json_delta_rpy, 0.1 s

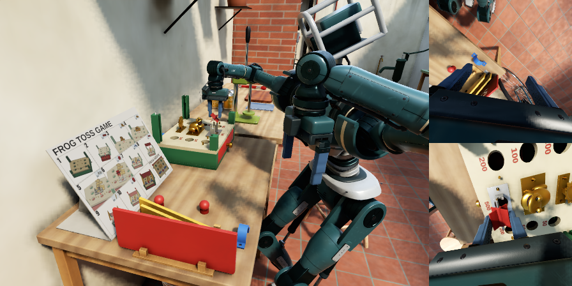R 342 -369 184, 0 0 -100, 87 -49 0, 35. L 319 314 281, 0 1 -100, 0 100 1, 110. Base. Camera 633 776 563, -22 -89 -40, -97 24 1

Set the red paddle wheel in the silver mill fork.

{"right": {"position": {"x": 1.1, "y": 0.0, "z": -7.0}, "grip": 0.28}}
